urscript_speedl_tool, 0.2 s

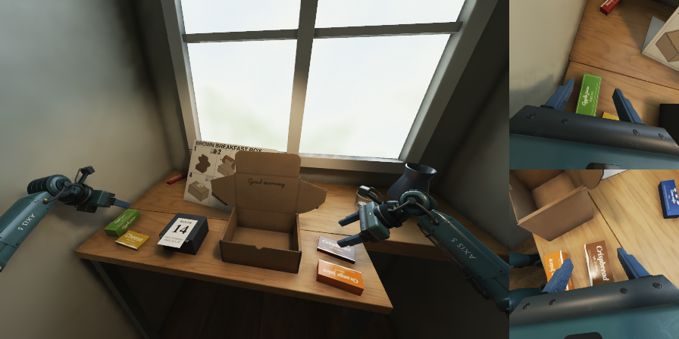R 282 428 389, -57 78 28, 44 0 90, 82. L -524 413 510, 8 77 63, 99 -1 -13, 72. Base. Camera 1430, 0 46 89, 100 0 0

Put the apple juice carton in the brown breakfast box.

speedl(in_tool([0.000, 0.000, 0.000, 0.00, 0.00, 0.00]), a=5) # right
rq_move(65) # right
speedl(in_tool([-0.009, 0.001, 0.044, 0.00, 0.00, 0.00]), a=5) # left
rq_move(88) # left
set_base([0.000, 0.000, 0.00])
